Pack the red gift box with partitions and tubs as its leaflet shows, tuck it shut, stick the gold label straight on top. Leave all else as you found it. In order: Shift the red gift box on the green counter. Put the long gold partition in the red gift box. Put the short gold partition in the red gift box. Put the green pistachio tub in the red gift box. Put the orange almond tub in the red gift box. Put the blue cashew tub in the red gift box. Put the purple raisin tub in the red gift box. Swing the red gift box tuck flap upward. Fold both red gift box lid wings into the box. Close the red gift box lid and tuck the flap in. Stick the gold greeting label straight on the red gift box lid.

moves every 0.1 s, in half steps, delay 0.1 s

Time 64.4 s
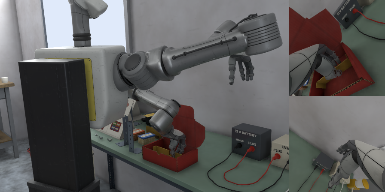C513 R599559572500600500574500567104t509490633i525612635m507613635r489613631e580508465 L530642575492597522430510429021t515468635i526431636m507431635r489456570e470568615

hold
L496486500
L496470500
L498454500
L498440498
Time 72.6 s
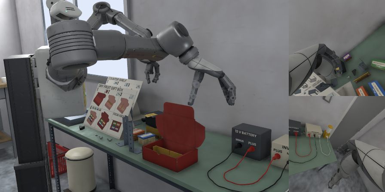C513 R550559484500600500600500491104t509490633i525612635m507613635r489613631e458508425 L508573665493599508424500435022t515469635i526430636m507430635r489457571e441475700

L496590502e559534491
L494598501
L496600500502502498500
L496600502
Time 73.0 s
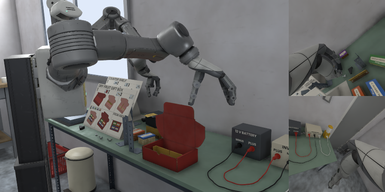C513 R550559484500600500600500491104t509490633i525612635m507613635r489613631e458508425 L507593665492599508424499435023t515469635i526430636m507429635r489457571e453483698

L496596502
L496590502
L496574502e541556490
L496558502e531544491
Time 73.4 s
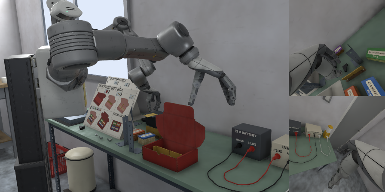C513 R550559484500600500600500491104t509490633i525612635m507613635r489613631e458508425 L507614666493599508423500436023t515469635i526430636m507429635r489457571e465497697

L496540500
L496524500
L496510502
L498502502
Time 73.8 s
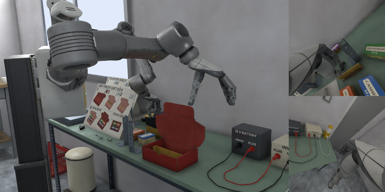C513 R550559484500600500600500491104t509490633i525612635m507613635r489613631e458509424 L507622666493599508423500436023t515469635i526430636m507429635r489457571e470505696

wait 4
L498500500
hold
hold
hold
L498516500
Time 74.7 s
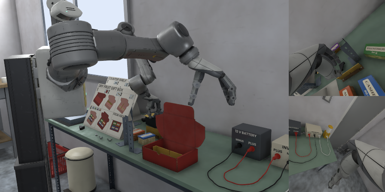C513 R550559484500600500600500491104t509490633i525612635m507613635r489613631e458509425 L507622666493599509423500436023t515469635i526430636m507429635r489457571e470505696

L498534500
L496552500
L496560500
L496556500
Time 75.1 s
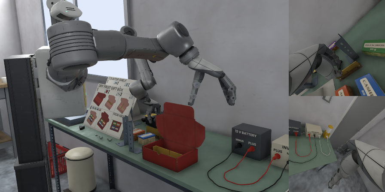C513 R550559484500600500600500491104t509490633i525612635m507613635r489613631e458509425 L507631665493599509423500436023t515469635i526430636m507429635r489457571e473511695

L498546502
L498532502
L496520500
L498510500
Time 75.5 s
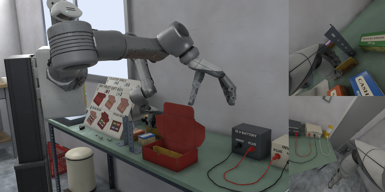C513 R550559484500600500600500491104t509490633i525612635m507613635r489613631e458509424 L507640666493599508423500436023t515469635i526430636m507429635r489457571e476520694

hold
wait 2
Lt501495500i500505500m500503500
Lt501494500i500506500m500505500
Lt501494500i499507500
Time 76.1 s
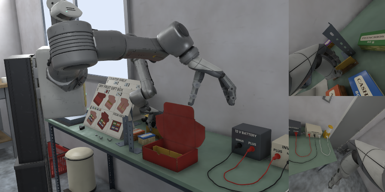C513 R550559484500600500600500491104t509490633i525612635m507613635r489613631e458509425 L507641665493599509423500436021t515468635i526431636m507430635r489457571e477522694

Lt501495500i499507500m500505500
Lt501495500i500507500m500505500
Lt501495500i500507499m500505500
Lt501495500i500505499m500505500
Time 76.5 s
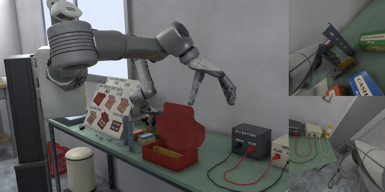C513 R550559484500600500600500491104t509490633i525612635m507613635r489613631e458509425 L507641665493599509423500436006t517461635i526440636m507437635r489457571e477522694

Lt500499500i500502500m500505500
Lt500500499m500505500
Lt501494498i499504498m500501499
Lt502485495i498507497m500503497r500500498
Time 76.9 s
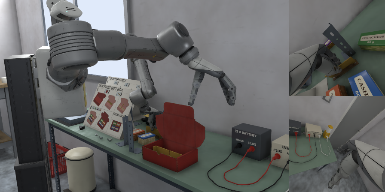C513 R550559484500600500600500491104t509490633i525612635m507613635r489613631e458509425 L507641665493599509423500436001t517460635i526443636m507442636r489457571e477522694

Lt503478492i497509496m499506496r500500497
Lt502479492i497511496m499508496r500500497
Lt502480492r500500497
Lt502481493i497512495r500500497
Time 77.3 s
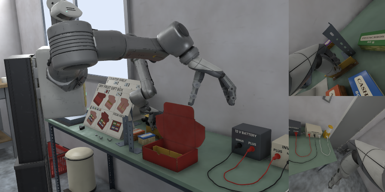C513 R550559484500600500600500491104t509490633i525612635m507613635r489613631e458509425 L507641665493599508423500436000t517457634i526443636m506442635r489457568e477522694

Lt502481492r500500497
Lt502480492r500499497
L496492500t502480492r500499497
L496482500t501481492r500499497
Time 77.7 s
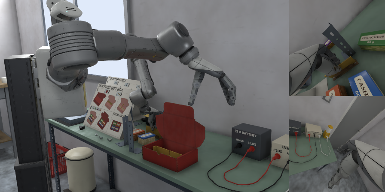C513 R550559484500600500600500491104t509490633i525612635m507613635r489613631e458509425 L507641665493599508423500436000t517457634i525443636m506443635r489456564e477522694

L498468500t501481492e496468500
L498452502t501481492r500499498e490458501
L498434502t501481492e480444506
L498418502t501481492r500498499e471432509
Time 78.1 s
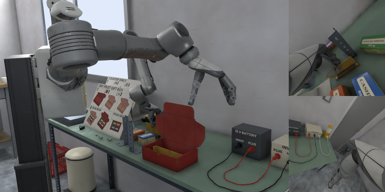C513 R550559484500600500600500491104t509490633i525612635m507613635r489613631e458509424 L507635665494599508423500436000t517457634i525443636m506443634r489455561e475516694

L498406500t501481493e465424507
L498402500t501481493e459422508
L498398502t501481493e452422506
L498398502t501481493m500507497e446426507
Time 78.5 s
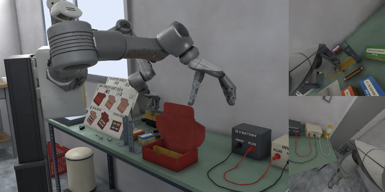C513 R550559484500600500600500491104t509490633i525612635m507613635r489613631e458509425 L507615665494599508423501436000t517457634i525443636m506443634r489453560e467500696

L498398500t500481492e442432505
L498398500t500481492e440438506
L498398500t500481492m499507496e438444506
L498400502t500481493e438450504
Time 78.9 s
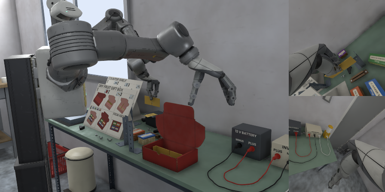C513 R550559484500600500600500491104t509490633i525612635m507613635r489613631e458509425 L507593665494599509423501436000t517457634i525443636m507442635r489453560e454484698

L498410502t500481493e444460503
L498424502t500481493e456472504
L498442502t500481493e468480503
L498458502t500481493e478486500
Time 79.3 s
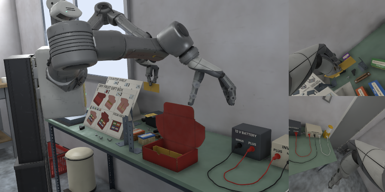C513 R550559484500600500600500491104t509490633i525612635m507613635r489613631e458509425 L507573665494599509423501436000t517457634i525443636m507443635r489453560e442475699

L498474500t500481492
L498488500t500481492
Lt500481493
Lt499481493
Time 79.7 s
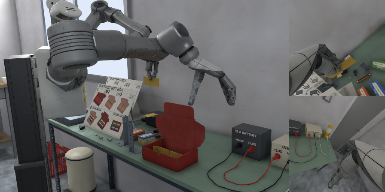C513 R550559484500600500600500491104t509490633i525612635m507613635r489613631e458509425 L507567665493599508423500436000t517457634i525443636m507443635r489453560e438473699

Lt499481493
L499500494500504500500t499481493
L500498480500512500500t499481493
L503498466500520500500t499481493
L506500453500526498500t499481493
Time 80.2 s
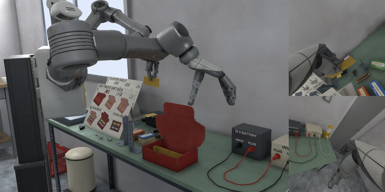C513 R550559484500600500600500491104t509490633i525612635m507613635r489613631e458509425 L508567663494599509421500439000t517457634i525443636m507443635r489453560e439473699

L509500441498530498500t499481492
L510498435498534500500t499481492e530490477
L512498431500538500500t499481493e532488475
L511498429500538500500t499481493e532494477
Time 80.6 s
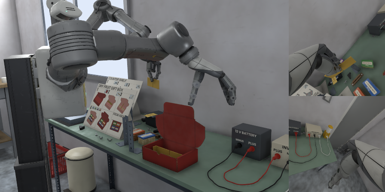C513 R550559484500600500600500491104t509490633i525612635m507613635r489613631e458508425 L510567651496599510409500458000t517457634i525443636m507442635r489453560e444471695

L509500429498538500500t499481493e530498479
L509500429498538498500t498481493e530498477
L510498431498538498500t498481493e530500477
L512498431498538500500t498481493m499507497e530500477
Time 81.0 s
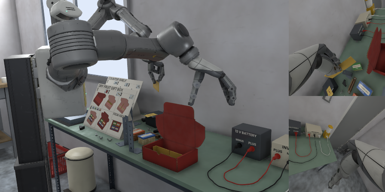C513 R550559484500600500600500491104t509490633i525612635m507613635r489613631e458508425 L513568635499599511401500486000t517457634i525443636m507442635r489453560e451470689

L512498431498538500500t498481493
L509498429498538500500t498481493
L511498429498538498500t498481492
L512498431498538498500t498481492
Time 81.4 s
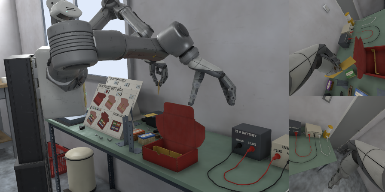C513 R550559484500600500600500491104t509490633i525612635m507613635r489613631e458509425 L516567619501599511401500514000t517457635i525443636m506442635r489453560e458470684

L512498431498538500500t498481492e534506473
L512498431498538500500t498481492e533506471
L512498431498538498500t497481493e536510473
L510498431496538498500t497481493e536516475
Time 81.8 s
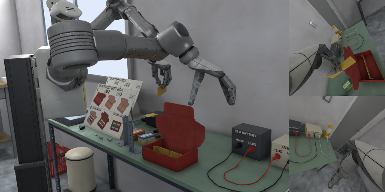C513 R550559484500600500600500491104t509490633i525612635m507613635r489613631e458509425 L519567604504599511409499542000t517457634i525443636m506442635r489453560e465470677

L512506431496536500500t497481493
L511520429498536500500t497481492
L510546437498532498500t497481492
L508576455496522498500t497481492
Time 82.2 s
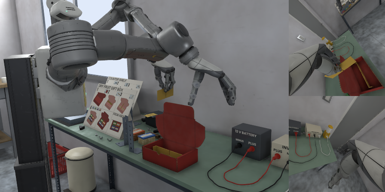C513 R550559484500600500600500491104t509490633i525612635m507613635r489613631e458508425 L521570588507599508424500565000t517457634i525443636m506442635r489453560e474475670

L505596471496512498500t497481493
L503604484496504498500t497482493
L499606490t496482493i498511496
L499608492496500498500t496481493
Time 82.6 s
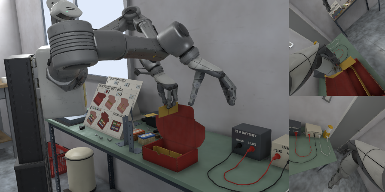C513 R550559484500600500600500491104t509490633i525612635m507613635r489613631e458508425 L523589580508600506432501573000t517457634i525443636m506443635r489453560e486488664

L499604492t496481493
L499598494t496481493
L499582494t496481492e523580490
L497566494498500498500t496481492e515566493
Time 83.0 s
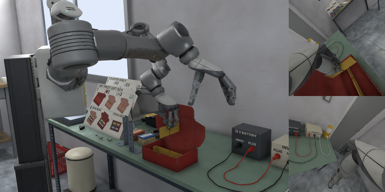C513 R550559484500600500600500491104t509490633i525612635m507613635r489613631e458508425 L524612577508600504432502573000t517457634i526443636m506442635r489453560e494509663

L498548496t496481492
L498530500t496482493
L498514502t496482493
L498506502t496482493
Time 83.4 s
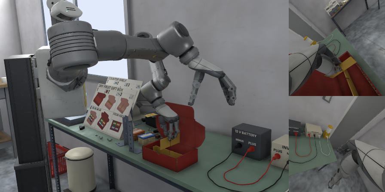C513 R550559484500600500600500491104t509490633i525612635m507613635r489613631e458509425 L524623576508600503432503574000t517457634i526443636m506442635r489453560e496520662

L498500500t496482493
Lt496482493
Lt495482493
L497498508500500498500t495482493
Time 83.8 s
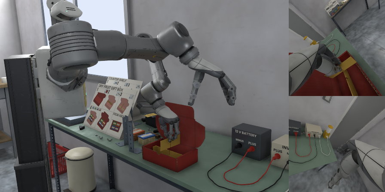C513 R550559484500600500600500491104t509490633i525612635m507613635r489613631e458509425 L524624576508600503432503573000t517457634i526443636m506442635r489453560e497521662

L496498522500500496500t495482493
L497504528500500496500t495482493
L496514524t495482493
L495520514500498498500t495482493
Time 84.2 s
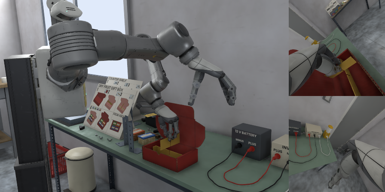C513 R550559484500600500600500491104t509490633i525612635m507613635r489613631e458509425 L524625580510599503432505573000t517457634i526443636m506442635r489453560e495522666

L497518506t495482493
L498514500t495482493
L498508500t495482493
L498504502t495482493
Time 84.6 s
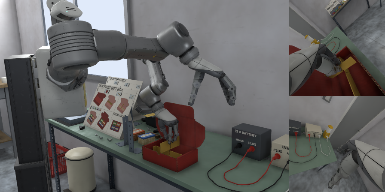C513 R550559484500600500600500491104t509490633i525612635m507613635r489613631e458509425 L524628581511599503432505573000t517457634i526443636m506442635r489453560e495526668

Lt495482493
Lt495482493
Lt495482493
Lt494482493
Lt494482493
Lt494482493
L496500500t494482493
L494504501t494482493
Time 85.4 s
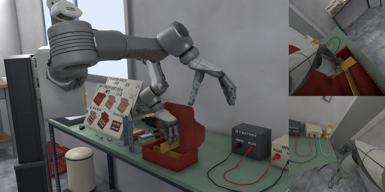C513 R550559484500600500600500491104t509490633i525612635m507613635r489613631e458509425 L524629581511599503432505573000t517457634i526443636m506442635r489453560e495527668

L494508503t494482493
L496510502t494482493i497511495
L498508500t494482493m500506497
L498502500t494482493
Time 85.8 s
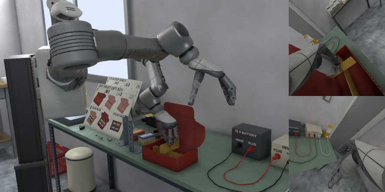C513 R550559484500600500600500491104t509490633i525612635m507613635r489613631e458509425 L523631581511599503432505573000t517457634i526443636m506442635r489453560e495529668

Lt494482493
Lt494482493
Lt494482493
Lt494482493
Lt494482493
L498502502t494482493
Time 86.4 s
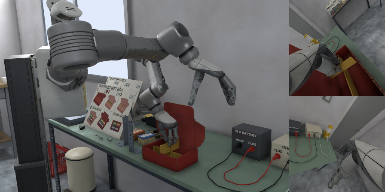C513 R550559484500600500600500491104t509490633i525612635m507613635r489613631e458509425 L523631581511599503432505573000t517457634i526443636m507442635r489453560e495529668

L498510502t494482493
L496516502t494482493
L496516502t494482493
L498514500t494482493
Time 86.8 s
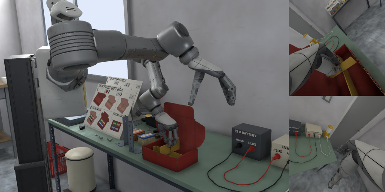C513 R550559484500600500600500491104t509490633i525612635m507613635r489613631e458509425 L523633582511599503432505573000t517457634i526443636m507442635r489453560e495531668

L498510500t494482493
L498508502t494482493
L498506502t494482493
L496504502t494482493
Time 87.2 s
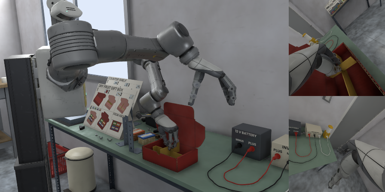C513 R550559484500600500600500491104t509490633i525612635m507613635r489613631e458509425 L524636582511599503432505573000t517457634i526443636m507442635r489453560e495534668

L494502505t494482493
L493502507t494482493
L493504507t494482493
L493504507t494482493
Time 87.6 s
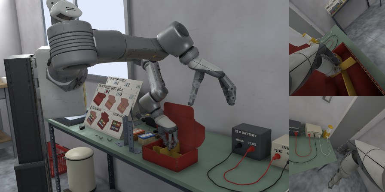C513 R550559484500600500600500491104t509490633i525612635m507613635r489613631e458509425 L523636582511599503432505573000t517457634i526443636m507442635r489453560e495534668

Lt494482493
L493504507t494482493
L493504507t494482493
L493504507t494482493
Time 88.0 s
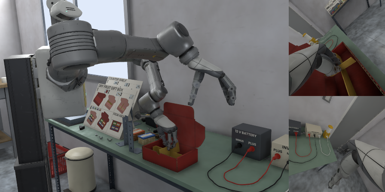C513 R550559484500600500600500491104t509490633i525612635m507613635r489613631e458509425 L522637583511599503432506573000t517457634i526443636m507442635r489453560e494535669

L493498507t494482493
L494498503t494482493
L500498498t494482493
L506498495t494482493
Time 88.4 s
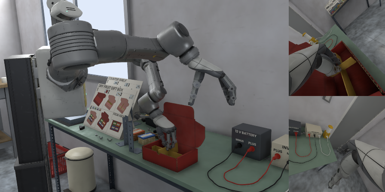C513 R550559484500600500600500491104t509490633i525612635m507613635r489613631e458509425 L521637584511599503432505573000t517457634i526443635m507442635r489453560e494535670

L505498493t494482493
L503498494t494482493
Lt494482493
Lt494482493
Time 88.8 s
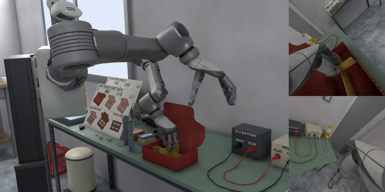C513 R550559484500600500600500491104t509490633i525612635m507613635r489613631e458509425 L523637582511599503432505573000t517457634i526443635m507442635r489453560e495535668

Lt494482493
Lt494482493
Lt494482493
Lt494482493
L496498502t494482493
L497498506500496500500t494482493
L497498506500494500500t494482493
Lt494482493
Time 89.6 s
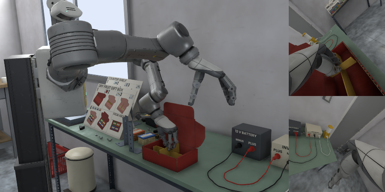C513 R550559484500600500600500491104t509490633i525612635m507613635r489613631e458509425 L523637583511599503431505572000t517457634i526443635m507442635r489453560e494535669

Lt494482493
Lt494482493
Lt494482493
Lt497491497i499505498m500504498
Lt500501500i500501500m500501500
Li500499500m500499500
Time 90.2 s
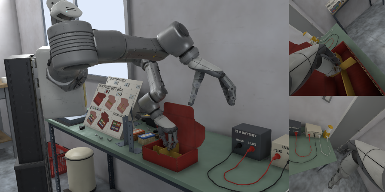C513 R550559484500600500600500491104t509490633i525612635m507613635r489613631e458509425 L523637583511599503430505571000t517458634i526443636m507442635r489453560e494536669

hold
Lt500500499i500499500m500499500
Li500499500m500498500
Lt499504500i500494500m500495500
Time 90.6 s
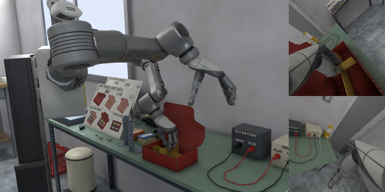C513 R550559484500600500600500491104t509490633i525612635m507613635r489613631e458509425 L523637583511599503430505571002t517459634i526442636m507441635r489453560e494536669

Lt499506500i499492500m500494500r500502505
Lt499504500i499494500
Lr500501506
Lr500501506
